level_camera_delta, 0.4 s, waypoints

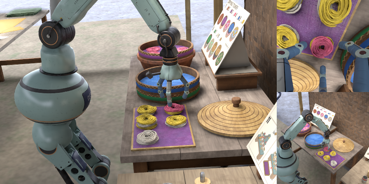R 88 623 1414, 0 100 0, 26 0 97, 88, tips 0 -52 147, 45 26 147, -45 26 147. Base. Camera 690, -3 38 92, 100 8 0

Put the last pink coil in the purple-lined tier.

R503527499500500500498t500502500i498499500m502499500 B500500500
